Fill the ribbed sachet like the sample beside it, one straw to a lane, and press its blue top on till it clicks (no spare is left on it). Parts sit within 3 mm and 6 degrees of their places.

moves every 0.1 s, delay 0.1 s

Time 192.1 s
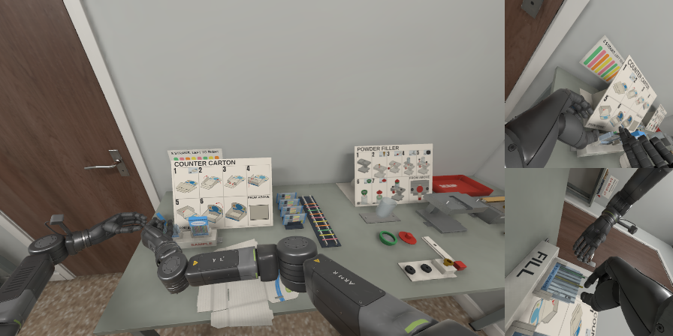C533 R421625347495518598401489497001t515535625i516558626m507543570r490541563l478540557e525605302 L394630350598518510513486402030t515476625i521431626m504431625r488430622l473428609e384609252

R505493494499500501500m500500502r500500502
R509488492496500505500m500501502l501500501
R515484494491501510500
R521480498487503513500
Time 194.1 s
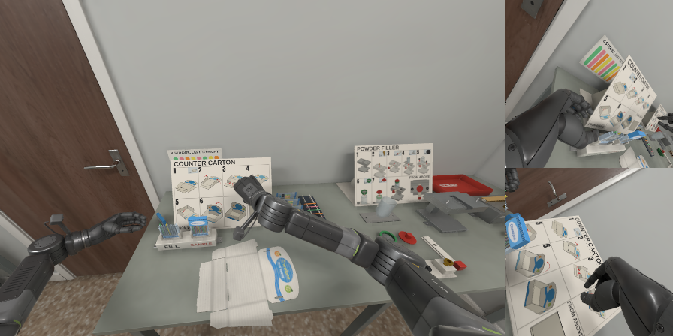C533 R493607365498577564438449559001t515535625i516559626m507544574r490540566l479539559e582604300 L394629350598518510513486402030t515476625i521431626m504431625r488430622l473428609e383609252

R558509522488509510500
R557511521488509510500
R556513522487510510500e529485486
R555515522487510509500
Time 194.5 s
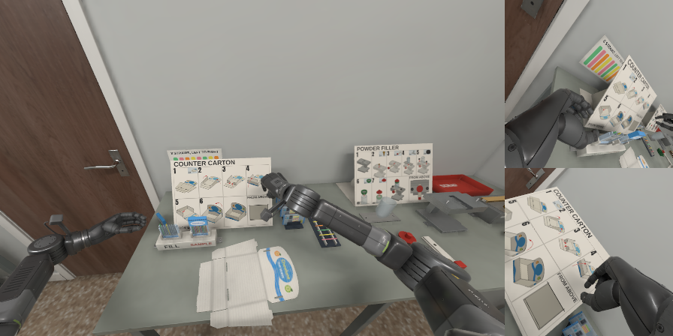C533 R512611372494585553451451572001t515535625i516559626m507544574r490540566l479539559e596601293 L394629350598518510513486402030t515476625i521431626m504431625r488430622l473428609e383609252

R554516523487510509500
R555518523486510509500
R554519523485510508500
R553521523485510508500
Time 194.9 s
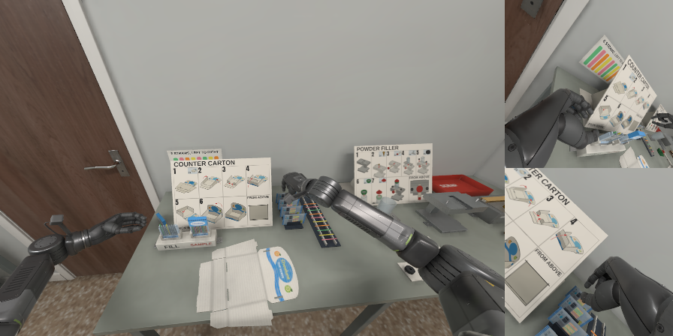C533 R535618382488592537469461587001t515535625i516559626m507544574r490540566l479539559e604596289 L394630350598518510513486402030t515476625i521431626m504431625r488430622l473428609e383609252

R551524523485510507500
R549526523484511507500
R546527522484512506500
R541528521484512504500
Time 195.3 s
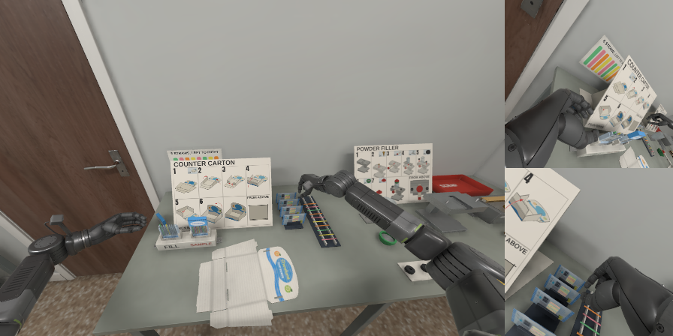C533 R554628390482597519484478596001t515535625i516559626m507544574r490540566l479539559e605593289 L394630350598518510513486402030t515476625i521431626m504431625r488430622l473428609e383609252

R536529519486511502500
R529529516489508501500
R523529512495505500500
R516526507
